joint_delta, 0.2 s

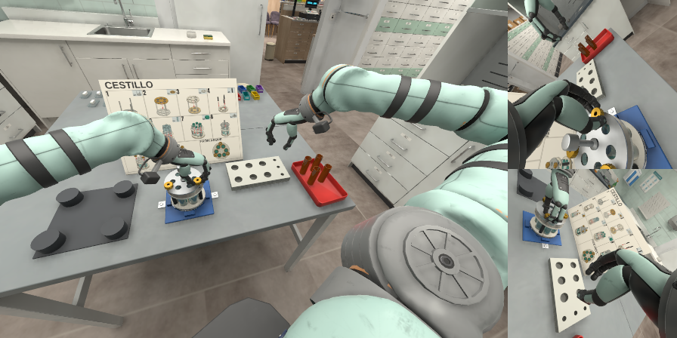R joints 105 122 -92 130 116 -58 25, 397 -371 202, 0 0 -100, 94 34 0, 28, tips 13 19 104, 20 60 105, 5 59 105. L joints 100 22 -79 76 124 -59 -9, 468 -150 115, 0 0 -100, 6 100 0, 15, tips 16 -26 104, 20 -53 105, 5 -54 104. Torso joints 224. Base. Camera 138 -54 499, 52 -47 -71, -60 -80 9

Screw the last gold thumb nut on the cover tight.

R500499500499500500499501t500500500i500500500m500500500 L499498501497500499497485t494491497i499502499m500503499
